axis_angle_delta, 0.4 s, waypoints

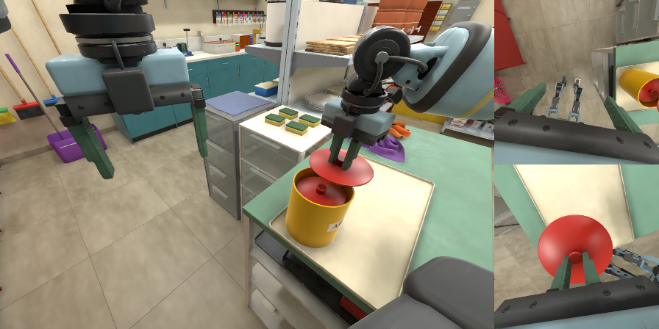R 427 -358 223, 0 -1 -100, -98 -21 0, 22. L 432 -7 327, 0 0 -100, 0 -100 0, 110. Base. Camera 188 -34 477, 73 -31 -61, -39 -92 0

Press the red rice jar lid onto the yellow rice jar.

right position: -0.1 2.3 -1.5; rotation: 0.99 0.13 0.08 0.4; gripper: 0.0
left position: 0.0 0.0 0.0
base: 0.0 0.0 0.0
